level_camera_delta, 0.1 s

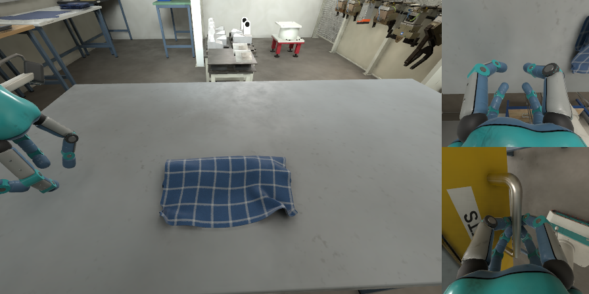R 491 398 16, -1 81 58, -70 41 -59, 9, tips 0 -11 121, 12 0 122, 0 12 122, -9 0 121. L -251 199 148, 0 100 -1, 70 1 71, 40, tips 0 27 123, 27 0 123, 0 -27 123, -26 0 123. Base. Head 6 45. Camera 1168, 0 71 71, 100 0 0

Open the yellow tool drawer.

R501497476500500500491t500501500i498500499m500497499r501500500 L500500500500500500501i501500500m500499500r500500500
